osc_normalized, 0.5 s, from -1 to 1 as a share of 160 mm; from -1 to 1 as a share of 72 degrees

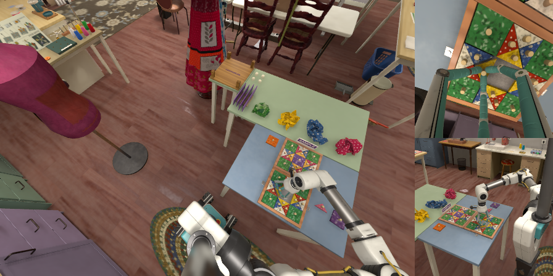R 490 -193 43, 0 0 -100, 9 -100 0, 8, tips 0 -11 199, 9 5 199, -9 5 199. Base. Camera 86 35 1038, 33 32 -89, 68 -73 -1

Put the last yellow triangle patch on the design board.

[0.000, 0.023, -0.074, 0.001, 0.001, 0.008, 1.00, 0.000, 0.000, 0.000, -0.007, 0.006, -0.005, 0.006, 0.006, 0.000, 0.000, 0.000, 0.000]
